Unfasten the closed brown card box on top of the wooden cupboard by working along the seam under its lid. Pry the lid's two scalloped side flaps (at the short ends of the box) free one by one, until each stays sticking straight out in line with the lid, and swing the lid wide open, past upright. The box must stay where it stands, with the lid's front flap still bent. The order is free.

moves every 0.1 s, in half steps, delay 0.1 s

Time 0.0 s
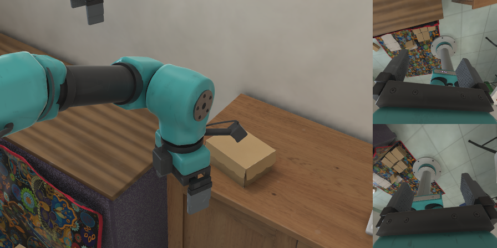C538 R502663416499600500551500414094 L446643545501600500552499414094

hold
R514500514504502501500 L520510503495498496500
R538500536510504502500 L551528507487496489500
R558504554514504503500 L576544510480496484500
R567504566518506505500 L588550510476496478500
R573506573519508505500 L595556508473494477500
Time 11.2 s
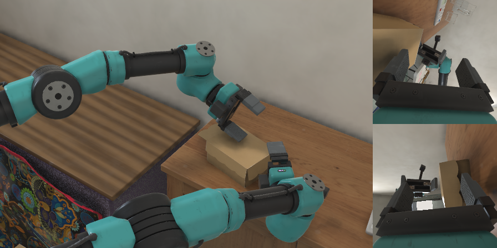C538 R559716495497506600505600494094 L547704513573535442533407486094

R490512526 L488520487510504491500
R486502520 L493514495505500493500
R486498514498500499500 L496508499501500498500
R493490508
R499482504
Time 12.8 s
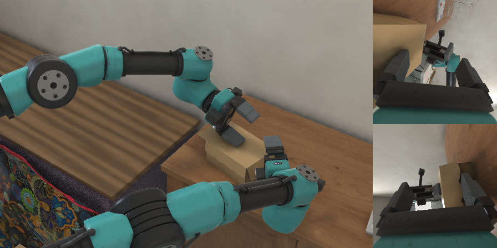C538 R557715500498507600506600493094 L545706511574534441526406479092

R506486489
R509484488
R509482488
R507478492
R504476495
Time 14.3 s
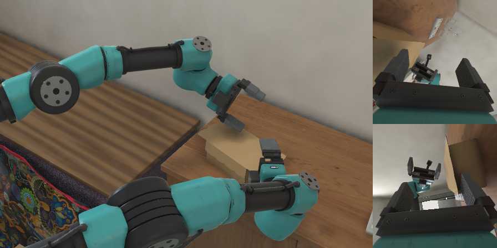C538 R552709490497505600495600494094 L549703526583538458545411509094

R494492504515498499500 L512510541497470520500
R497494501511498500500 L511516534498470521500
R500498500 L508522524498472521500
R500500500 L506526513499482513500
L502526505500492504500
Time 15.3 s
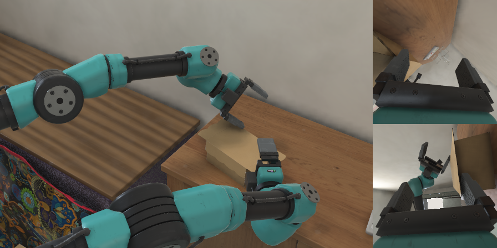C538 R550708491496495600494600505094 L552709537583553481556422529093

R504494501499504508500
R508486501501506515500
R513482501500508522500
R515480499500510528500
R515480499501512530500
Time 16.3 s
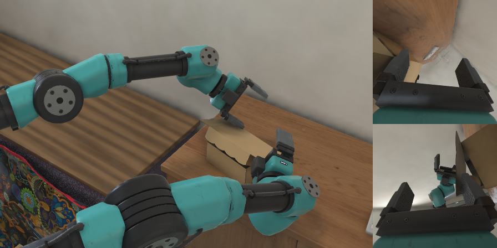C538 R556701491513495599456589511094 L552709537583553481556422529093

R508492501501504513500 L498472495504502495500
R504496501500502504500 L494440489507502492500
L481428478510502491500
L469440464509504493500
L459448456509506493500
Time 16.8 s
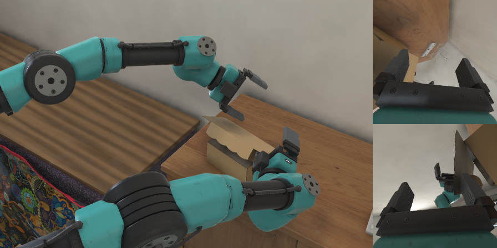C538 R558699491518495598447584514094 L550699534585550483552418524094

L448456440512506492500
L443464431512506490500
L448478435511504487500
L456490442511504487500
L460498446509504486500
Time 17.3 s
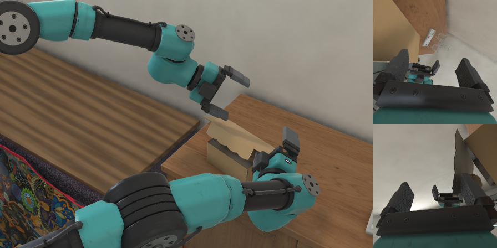C538 R558699491518495598447584514094 L537688519589543485545412513094

L463506456509504486500
L465512468509504486500
L466514470510506485500
L468520473509504482500
L474538479510504480500
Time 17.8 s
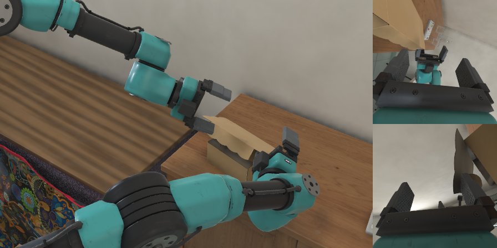C538 R558699491518495598447584514094 L526690507593534486534406502094

L479552483512504479500
L488558493515504478500
L503552508518502475500
L523538517517500479500
L538520523
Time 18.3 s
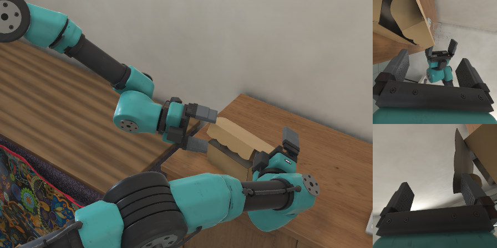C538 R558699491518495598447584514094 L522702504598517487516402489094

L538510519
L524516509
L509520504
L504510501
L502506501500500500500
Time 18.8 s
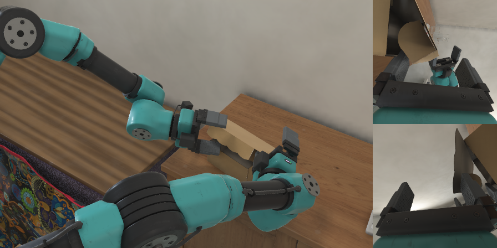C538 R558699491518495598447584514094 L529707508598513488511402485093

hold
hold
R511492504501502509500 L500504500
R522484509503502520500
R527480513506504528500
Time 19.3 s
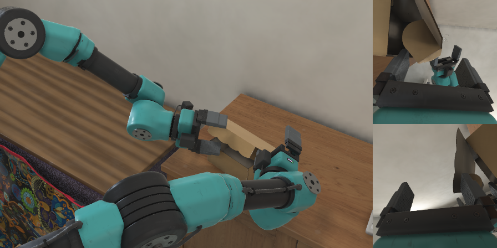C538 R560698492519495598443581515094 L529707508598513488511402485093

R529480513507508533500
R530482516508510535500
R533486519511510534500
R535490522511510534500
R535494522511510534500
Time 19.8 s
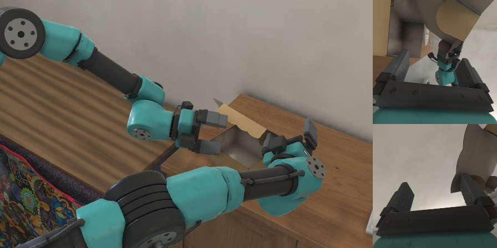C538 R568693496527495596423558525094 L529707508598513488511402485093

R531500520512510535500
R528504521512510535500
R528508521512510535500
R526512523514510531500
R524514520512512524500
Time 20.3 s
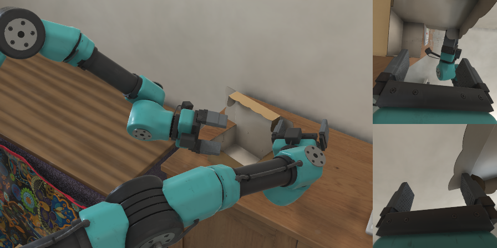C538 R576694502537495593411526537094 L529707508598513488511402485093

R523512519508512518500
R521510517504510512500
R518510515503508508500
R509506510
R503502503
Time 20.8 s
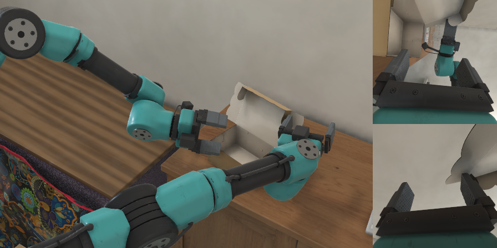C538 R582697507545495589412512546094 L529707508598513488511402485093

hold
R502500501500502500500
hold
R500500500
hold
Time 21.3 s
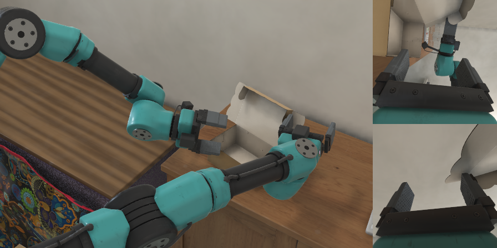C538 R582697507546495589412512547094 L529707508598513488511402485093

hold
R489502485 L496488499
R477502470 L493472497
R473498458 L489460496
R466498449 L475456503
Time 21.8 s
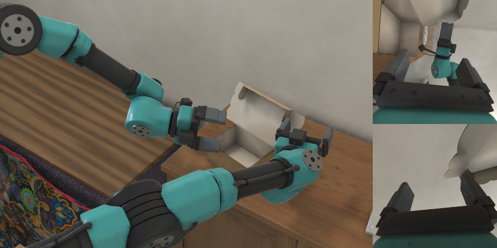C538 R579697503547495588413512547094 L528703507598513488511402485094

R462488432 L456448513
R462478421 L441452525
R466470416 L435464531
R473468424 L438476532
R483468438 L449486528
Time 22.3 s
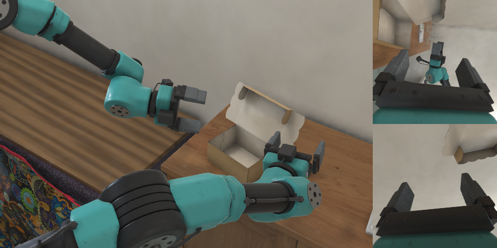C538 R570692483547495588413512547094 L514692513598513488511402485094

R491480462 L469496518
L488498508
R499500497
hold
hold
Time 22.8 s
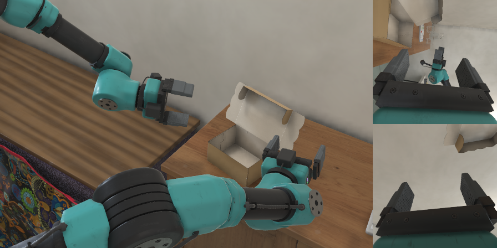C538 R568688476547495588412512547094 L508690516598513488511402485094

L500500500
hold
hold
hold
hold
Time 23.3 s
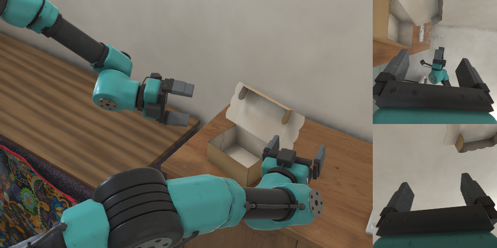C538 R568688476546495588412512547094 L508690516598513488511402485094

done
